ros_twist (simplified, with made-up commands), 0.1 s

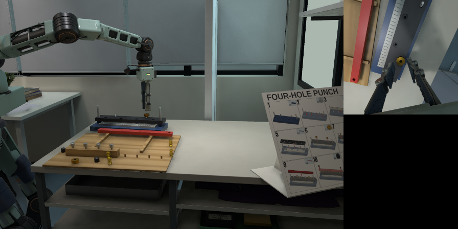R 661 131 116, -1 1 -100, -29 96 1, 35. Base. Camera 684 -1317 439, 6 97 -25, 100 -7 -2

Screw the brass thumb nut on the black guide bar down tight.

twist: {linear: {x: 0.000, y: 0.000, z: 0.000}, angular: {x: 0.00, y: 0.00, z: 0.00}}
gripper: {position: 0.036}
cmd_vel: {linear: {x: 0.000, y: 0.000}, angular: {z: 0.00}}
